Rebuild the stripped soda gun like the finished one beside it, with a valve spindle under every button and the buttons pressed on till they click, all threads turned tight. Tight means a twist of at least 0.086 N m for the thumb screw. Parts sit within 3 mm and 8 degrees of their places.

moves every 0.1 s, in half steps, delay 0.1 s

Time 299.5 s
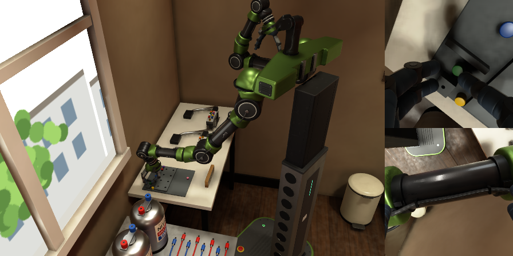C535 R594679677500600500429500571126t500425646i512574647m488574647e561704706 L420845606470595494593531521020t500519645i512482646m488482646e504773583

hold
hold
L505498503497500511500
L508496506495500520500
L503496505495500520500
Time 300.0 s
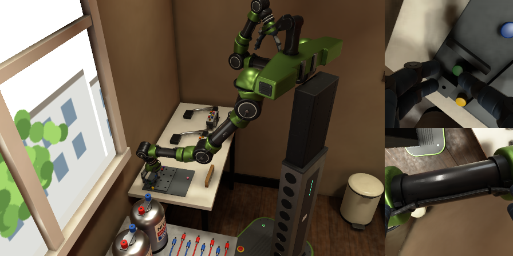C535 R594679677500600500429500571126t500425646i512574647m488574647e561704706 L420845606469595493592532521020t500519645i512482646m488482646e504774583

L494494501
L485496500
L484498500
L481498499
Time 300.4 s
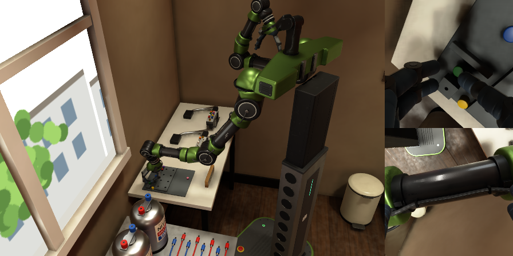C535 R595679677500600500429500571126t500425646i512574647m488574647e561704706 L419844607461591491589540520020t500519645i512482646m488482646e508776583

L483496498
L491494498
L500488498
L504480499
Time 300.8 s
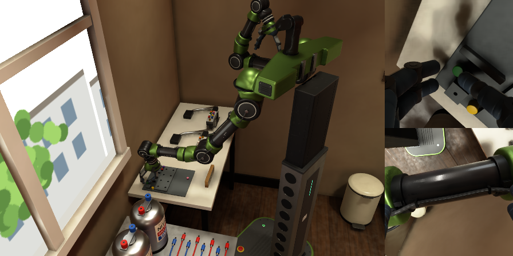C535 R594679677500600500429500571126t500425646i512574647m488574647e561704706 L416844607461591491589540520020t500519645i512482646m488482646e505774583

L504472499502502501500
L504474499508504500500t500497499i500503499m500503499
L502482500514508498500t500501500i500500501m500499500
L504490499522514498500t500497499i500502499m500502499
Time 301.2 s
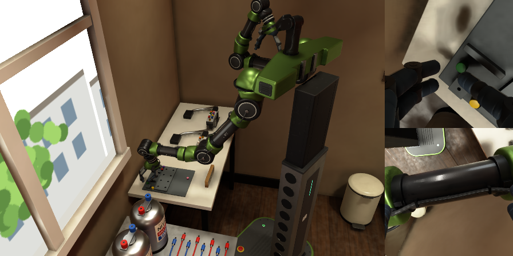C535 R594679677500600500429500571126t500425646i512574647m488574647e561704706 L416841607460591493589540520019t500518645i512482646m488482646e506775583

L504496501530518496500t500495498i500504499m500504499
L506500500536522495500
L504502501540524494500t500496499
L504504499542524493500t500504502i500497501m500498501
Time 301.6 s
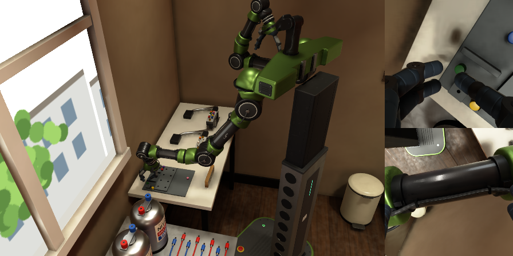C535 R594679677500600500429500571126t500425646i512574647m488574647e561704706 L417840607462592510592536518011t500514643i512486646m488485645e506776579

L501506498542524493500
L501506496540522494500
L501508496536520495500
L501508496528516495500
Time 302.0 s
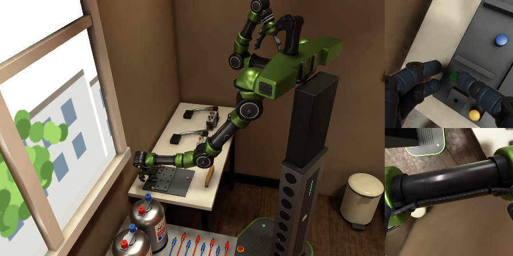C535 R594679677500600500429500571126t500425646i512574647m488574647e561704707 L417842608469588536595529512016t500517645i512484646m488484646e503774575

L503510497520512497500
hold
L504502499506504499500
hold
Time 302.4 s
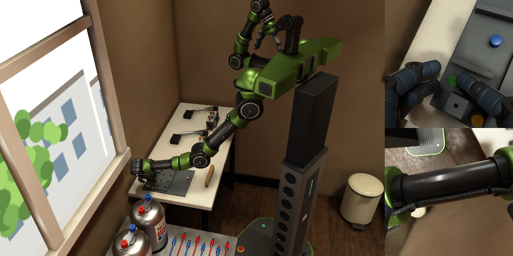C535 R594679676500600500429500571126t500425646i512574647m488574647e561704707 L417843607474583550596526508017t500518645i512483646m488484646e499771572

hold
hold
hold
L504506501
L505516505
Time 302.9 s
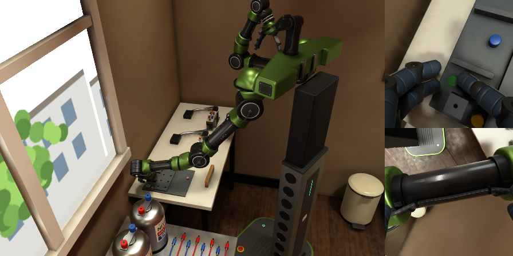C535 R594679677500600500429500571126t500425646i512574647m488574647e561704707 L417843607475582551597525508017t500518645i512483646m488484646e498770572

L505520505
L505520503
L504514501
hold
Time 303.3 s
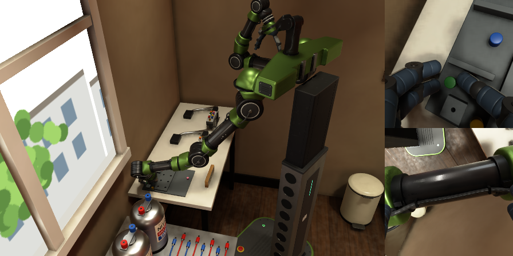C535 R594679677500600500429500571126t500425646i512574647m488574647e561704707 L417846608475582551597525508017t500518645i512483646m488484646e497770572

hold
Lt500497500i500504500m500503500
Lm500504500
Lt500497500i500505500m500504500
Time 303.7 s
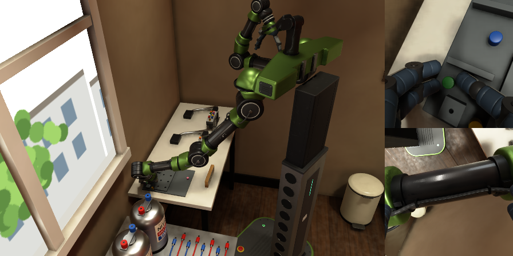C535 R595679677500600500429500571126t500425646i512574647m488574647e561704706 L417847608475582551597525508016t500516645i512483646m488484646e496769572

Lt500496500i500505500m500504500
Li500505500m500504500
Lt500499501i500505500m500502500
Lt500502500i500505500m500499500
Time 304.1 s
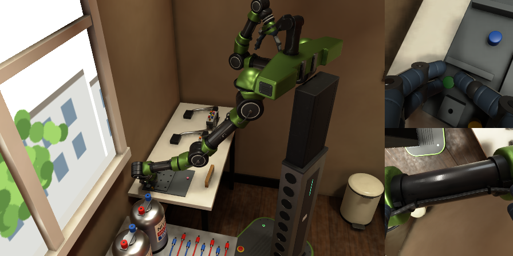C535 R594679677500600500429500571126t500425646i512574647m488574647e561704707 L418847608475582551597525508008t500514645i512489647m488488647e496769572

Li500505500
Lt500497499i500501499m500503499
Lt500494498i500502498m500506498
L502496500t500493498i500502498m500507498
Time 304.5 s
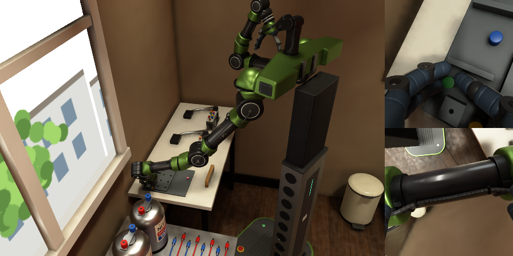C535 R594679677500600500429500571126t500425646i512574647m488574647e561704707 L417847608475582551597525508006t500514645i512494646m488487647e496769572

L502482501
L507464504500500502500t500496499i500501500m500505498
L523450519501500504500t500499500i500498501m500505499
L544446536502500508500
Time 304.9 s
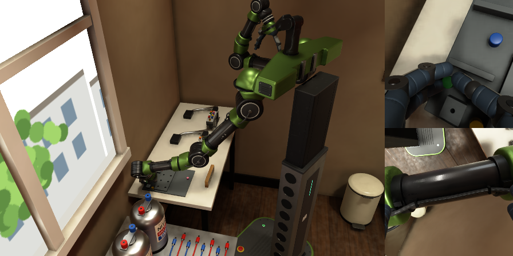C535 R594679677500600500429500571126t500425646i512574647m488574647e561704706 L417845608474582551596525508003t500511644i512496645m488488647e498770572

L568442557506502515500t500499500
L587440573509502520500
L597436581511502520500t500497499m500505498
L600436584511502518500i500501500
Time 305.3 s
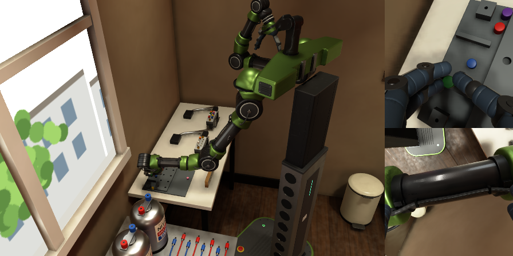C535 R594679677500600500429500571126t500425646i512574647m488574647e561704707 L426836616469579553595531508005t500513645i512494646m488488647e512780574

L600438586512502514500t500496498i500501499
L601442588510502508500t500495498i500502499m500506497
L601448590
L604454591505504497500
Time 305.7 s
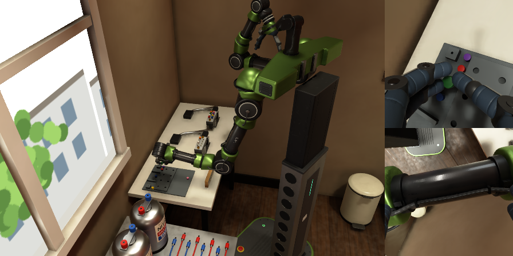C535 R594679677500600500429500571126t500425646i512574647m488574647e561704706 L442826631463573557592539509003t500512645i512495645m488488647e530786575

L604462593502504491500
L607470595499504488500
L607480596494502485500
L607488596490502484500
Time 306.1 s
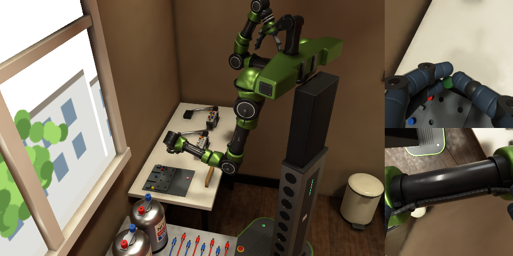C535 R594679677500600500429500571126t500425646i512574647m488574647e561704706 L458820646466574558593536509003t500512645i512496645m488488647e538788576

L607492596488502485500t500497499i500499500m500505498
L607494596488504485500m500506498
L607496595491504488500t500496499i500501500
L604500593m500507498
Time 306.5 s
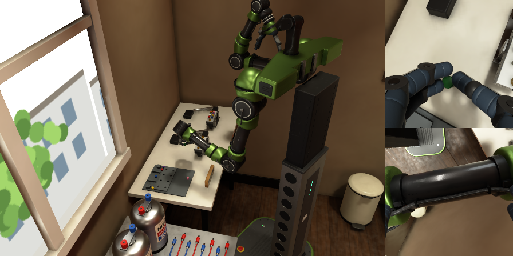C535 R594679677500600500429500571126t500425646i512574647m488574647e561704706 L476818663473580553596528506003t500512645i512495645m488488647e540788580

L596504585
L582510572t500495498
L558522549
L537532530t500496498
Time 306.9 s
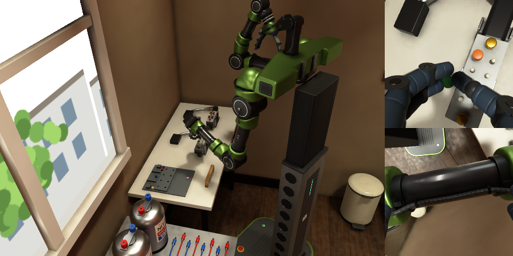C535 R594679677500600500429500571126t500425646i512574647m488574647e561704706 L492819678476582551597525504002t500512645i512497645m488488647e542788584

L518528512t500498500i500498501m500506498
L507516504t500499500m500505498
hold
hold
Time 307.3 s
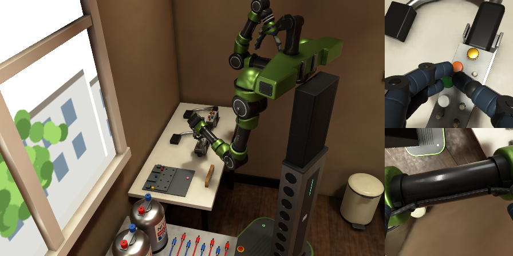C535 R595679677500600500429500571126t500425646i512574647m488574647e561704706 L496824682476582552597525504003t500512645i512496645m488488647e544788584

hold
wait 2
L501500496
hold
hold
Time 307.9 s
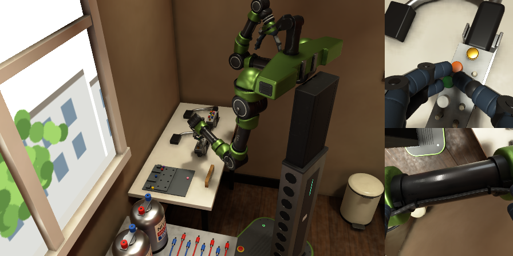C535 R595679677500600500429500571126t500425646i512574647m488574647e561704707 L496824682477582552597525504004t500513645i512495646m488488647e544788584

hold
L501498498500500498500
L501500496500500494500
L501502496
L501506498
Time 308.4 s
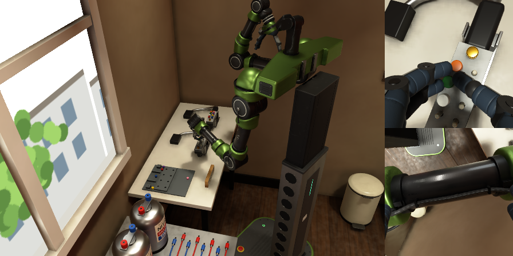C535 R595679677500600500429500571126t500425646i512574647m488574647e561704707 L496824681478583552597524504004t500513645i512495646m488488647e544788584

L501506498
L502506500
hold
hold
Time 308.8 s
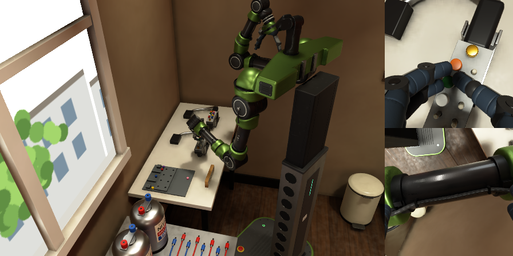C535 R594679677500600500429500571126t500425646i512574647m488574647e561704707 L496825681479583552597522504004t500513645i512495646m488488647e543788584

L501500498
hold
hold
Lt500499499m500502499
Lt500499500m500501500
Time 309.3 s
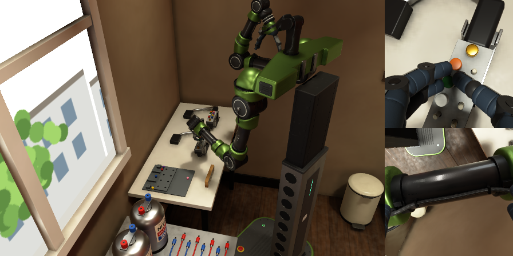C535 R594679677500600500429500571126t500425646i512574647m488574647e561704707 L496826681479583552597522504004t500513645i512495646m488488647e544788584

Lt500501500i500498500m500498500
Lt500503500i500497500m500497500
Lt500504500i500496500m500496500
hold
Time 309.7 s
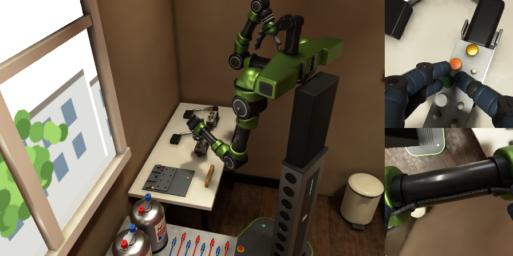C535 R594679677500600500429500571126t500425646i512574647m488574647e561704706 L496826681479583552597522504008t500515645i512493646m488486647e544788584

Lt500501500i500493501m500499500
hold
L501490498t500501500i500493501m500499499
L501474496498498499500
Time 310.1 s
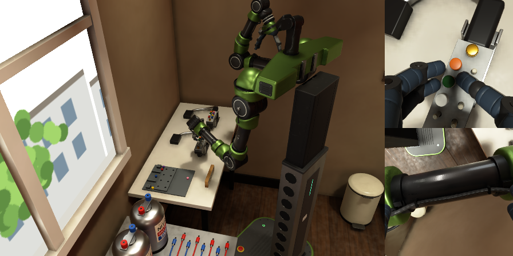C535 R594679677500600500429500571126t500425646i512574647m488574647e561704707 L496826681479583552597522504014t500517645i512487646m488484647e544788584

L498464484495492497500
L491462463491484496500t500501500
L484470438486476495500
L478482415483468492500
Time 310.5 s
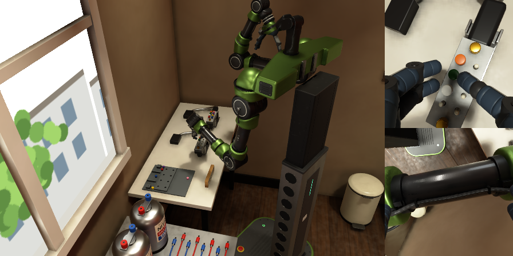C535 R594679677500600500429500571126t500425646i512574647m488574647e561704707 L495820678478585548597521509018t500518645i512483647m488483646e543788584

L472492400481462488500
L470498390478460487500
L469504388478460487500
L469510388480460487500
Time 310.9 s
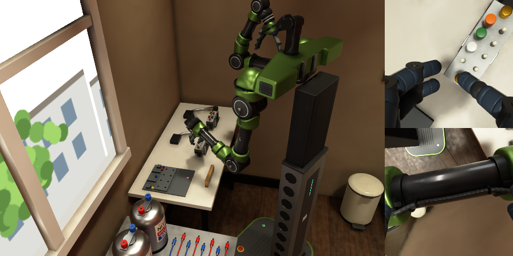C535 R595679677500600500429500571126t500425646i512574647m488574647e561704707 L490819661475591534595517527018t500518645i512483647m488483646e546789579

L470520390480458485500
L470528392481458482500
L471538394481458482500
L472546398483460482500
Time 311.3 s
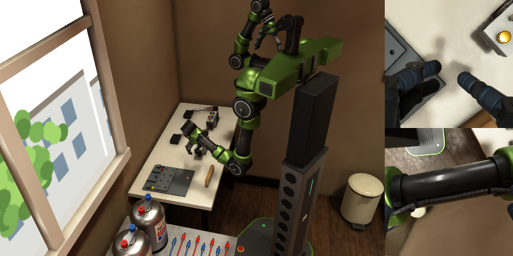C535 R594679677500600500429500571126t500425646i512574647m488574647e561704707 L485823643478596518588512547018t500518645i512483647m488483646e549790574

L470554400485460481500
L471560402484460479500
L474562407486460479500
L476562415489462480500
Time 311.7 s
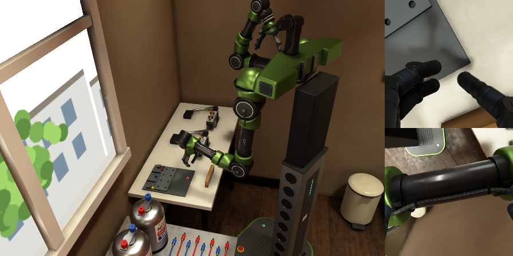C535 R594679677500600500429500571126t500425646i512574647m488574647e561704707 L481832626487599505576507565018t500518645i512483647m488483646e550790571

L480558431492468484500
L488552453493476487500
L494538475496484493500
L499522488497492497500
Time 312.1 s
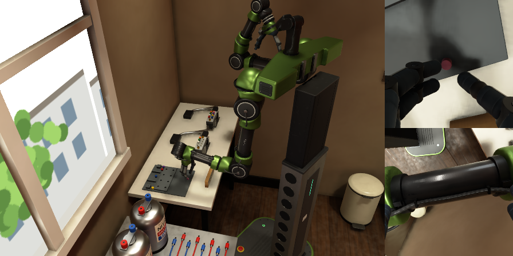C535 R594679677500600500429500571126t500425646i512574647m488574647e561704707 L478842615496600499564503577018t500518645i512483647m488483646e549790571

hold
hold
hold
L502508501
L502516501
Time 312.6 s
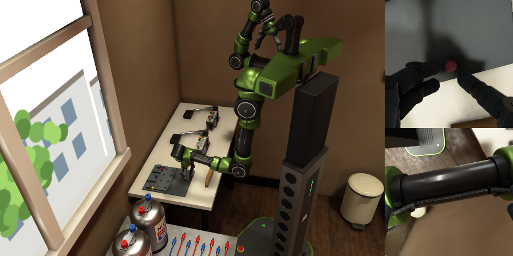C535 R594679677500600500429500571126t500425646i512574647m488574647e561704707 L478844614497600498562503578018t500518645i512483647m488483646e549790571

L502522501
L500522502
hold
L502508500
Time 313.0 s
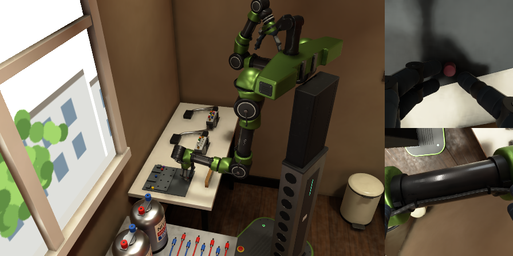C535 R594679677500600500429500571126t500425646i512574647m488574647e561704707 L478847614497600498562503578018t500518645i512483647m488483646e549790571

hold
Lt500496500i500505500m500504500
Lt500495500
Li500506500m500504500
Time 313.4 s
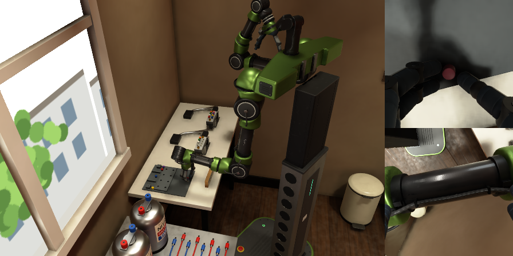C535 R594679677500600500429500571126t500425646i512574647m488574647e561704707 L478848615497600498562503578017t500518645i512484647m488483646e549790571

Lt500495500i500506500m500505500
Lt500495500i500506500
Lt500499499i500501499m500505500
Lt500500499i500500499m500505500
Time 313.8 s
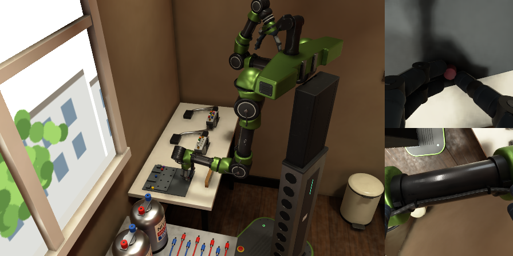C535 R595679677500600500429500571126t500425646i512574647m488574647e561704707 L478848615497600498562503578008t500515646i512489648m488489646e549790571

Lm500505500
Lt500499500i500502500m500502500
Lt500496499i500504499m500501499
Lt500492497i500507497m500502498
